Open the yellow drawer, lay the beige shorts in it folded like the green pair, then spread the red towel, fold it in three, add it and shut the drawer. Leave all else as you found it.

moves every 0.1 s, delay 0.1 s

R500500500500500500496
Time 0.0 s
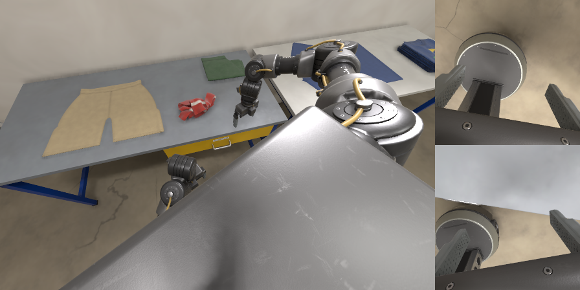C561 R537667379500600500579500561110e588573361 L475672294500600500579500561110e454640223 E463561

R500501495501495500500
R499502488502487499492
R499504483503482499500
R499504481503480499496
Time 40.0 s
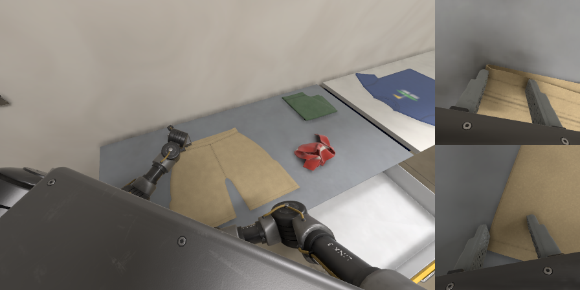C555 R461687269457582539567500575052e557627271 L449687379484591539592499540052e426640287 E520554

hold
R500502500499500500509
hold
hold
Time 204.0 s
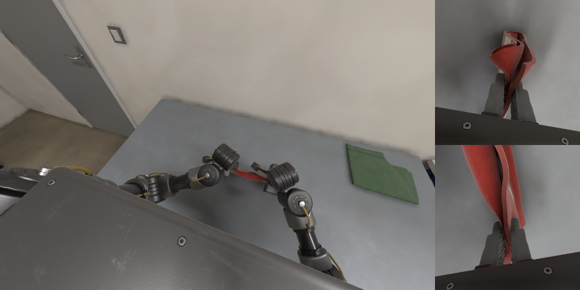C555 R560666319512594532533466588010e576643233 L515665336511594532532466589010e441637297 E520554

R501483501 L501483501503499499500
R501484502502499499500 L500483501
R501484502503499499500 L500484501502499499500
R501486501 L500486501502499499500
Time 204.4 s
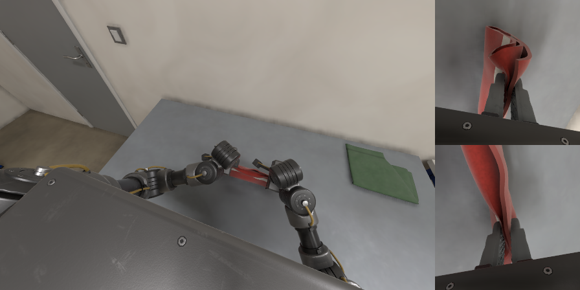C555 R560659320512593534531463588010e576643235 L515658336512593535531463588010e440635303 E520554

R501491500502500499500 L500492500
L500496500501500500500
hold
L500500500
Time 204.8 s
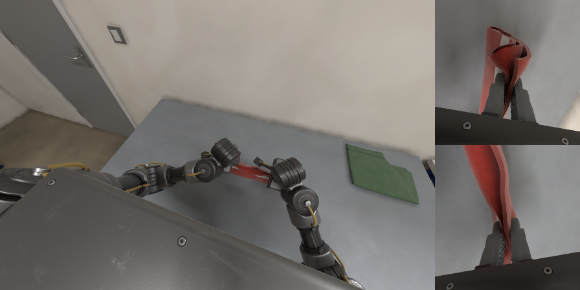C555 R560655320513592537530461587010e577643236 L516655336512592536530462587010e440633305 E520554

hold
hold
hold
hold
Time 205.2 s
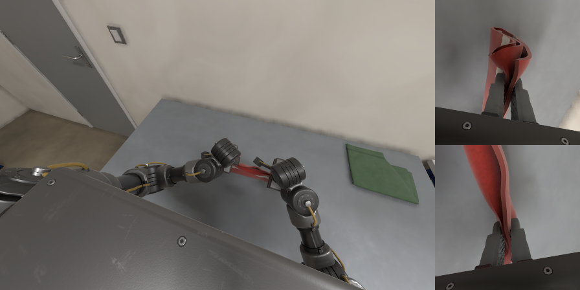C555 R560655320513592537530461587010e577643236 L516655336512592536530461587010e440633305 E520554

hold
hold
hold
hold
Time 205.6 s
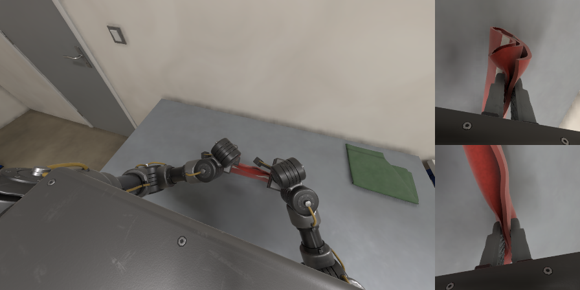C555 R560655320513592537530461587010e577643236 L516655336512592536530462587010e440633305 E520554

hold
hold
hold
hold
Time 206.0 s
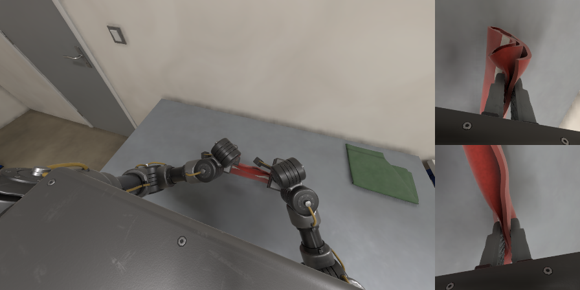C555 R560655320513592537530461587010e577643236 L516655336512592536530462587010e440633305 E520554

hold
hold
hold
hold
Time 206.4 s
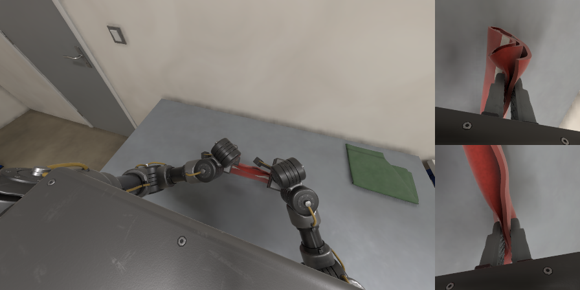C555 R560655320513592537530461587010e577643236 L516655336512592536530462587010e440633305 E520554

B500500499
B500500495
B500500488
B500500480
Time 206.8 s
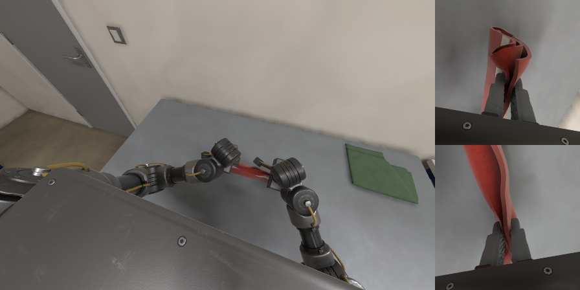C555 R560655320513592537530461587010e577643236 L516655336512592536530461587010e440633305 E520554

B500500473
B500500467
L501500500 B500500461
B500500454
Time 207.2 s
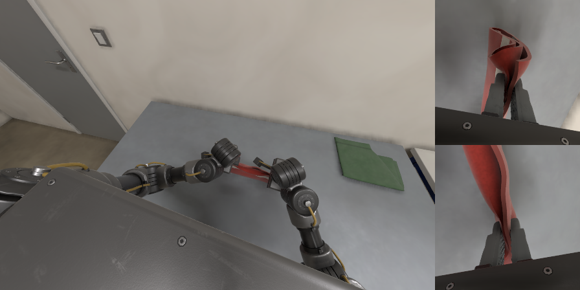C555 R560655320513592537530461587010e577643236 L516655336512592536530461587010e440633305 E520554

B500500448
R501499499 L501499499 B500500443
B500500438
R501500499 B500500433
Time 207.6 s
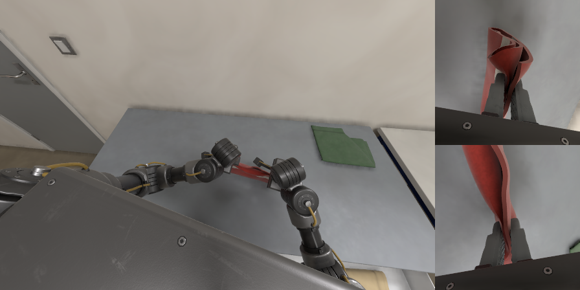C555 R561655320513592537530461587010e577643236 L516655336512592537530461587010e440633305 E520554

L500500500500501500500 B500500429
B500500425
B500500422
B500500420
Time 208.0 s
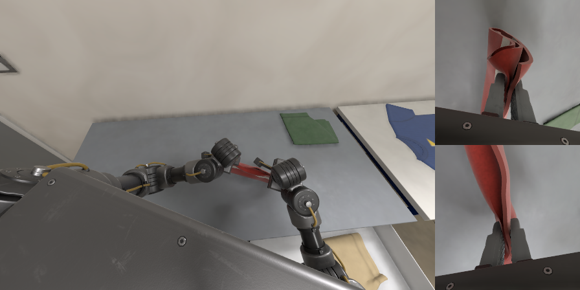C555 R561655319513592537530461587010e578643236 L516655336513592536530461587010e440633305 E520554

B500500417
L501499499 B500500416
B500500415
B500500415
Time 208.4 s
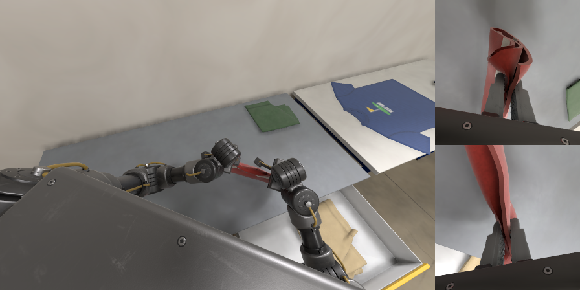C555 R561655319513592537530461587010e577643236 L516655336513592537530461587010e440633305 E520554

B500500416
B500500416
L499500500 B500500416
B500500419
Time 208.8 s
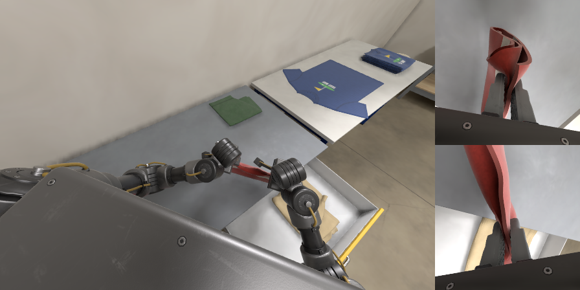C555 R561655319513592537530461587010e577643236 L516655336513592537530461587010e440633305 E520554

B500500422
B500500426
B500500428
B500500434
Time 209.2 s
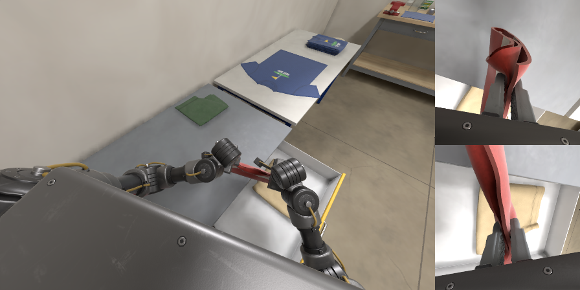C555 R561655320513592537530461587010e577643236 L516655336513592537530461587010e440633305 E520554

B500500439
B500500445
B500500450
B500500455
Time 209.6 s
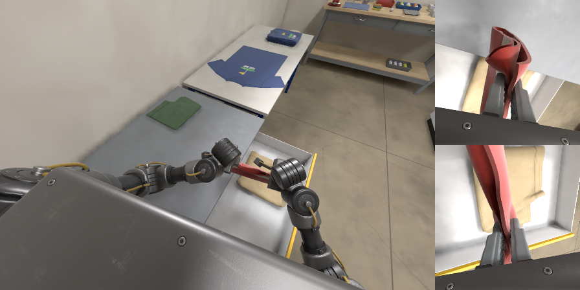C555 R561655320513592537530461587010e577643236 L516655336513592537530461587010e440633305 E520554

L499500500 B500500461
B500500469
R499500500 B500500475
B500500482
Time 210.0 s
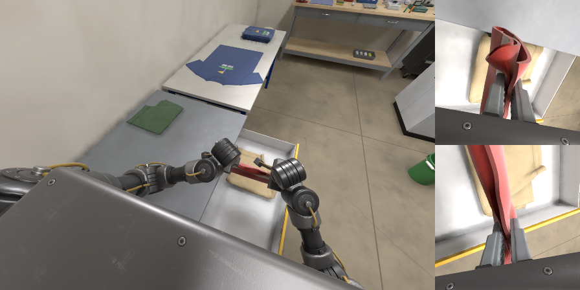C555 R561655320513592537530461587010e577643236 L516655336513592537530461587010e440633305 E520554

R499499501 L498500500 B500500489
R499499501
hold
hold
